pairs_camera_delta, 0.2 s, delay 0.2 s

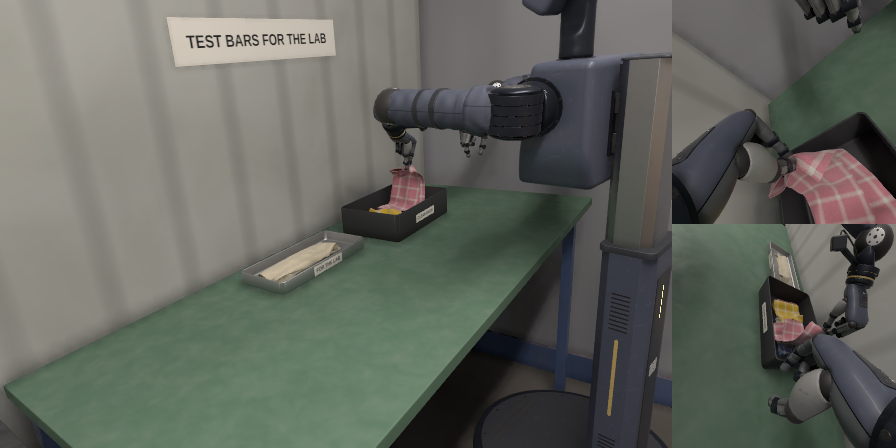R 478 -247 1668, 9 95 31, -92 20 -34, 21, tips 15 22 124, 15 72 126, 7 44 74, -10 41 66, -21 39 60. L 251 -206 1691, 5 90 44, -51 40 -76, 0, tips 15 -37 126, 17 -52 126, 7 -45 63, -10 -43 56, -22 -42 51. Base. Camera 530, -9 -95 -31

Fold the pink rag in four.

R: position x=+1 y=+0 z=+0 grip=-1 thumb thumb_x=+0 thumb_y=-1 thumb_z=+0 index index_x=+0 index_y=+0 index_z=+0 middle middle_x=+0 middle_y=+0 middle_z=+0 ring ring_x=+0 ring_y=+0 ring_z=+0 little little_x=+0 little_y=+0 little_z=+0 | L: position x=+9 y=+17 z=+15 rotation rx=+0.6 ry=+0.6 rz=-0.1 thumb thumb_x=+1 thumb_y=-14 thumb_z=-4 index index_x=+2 index_y=+13 index_z=-4 middle middle_x=+0 middle_y=+0 middle_z=+0 ring ring_x=+0 ring_y=+0 ring_z=+0 little little_x=+0 little_y=+0 little_z=+0 | base forward=+0 left=+0 turn_left=+0.0
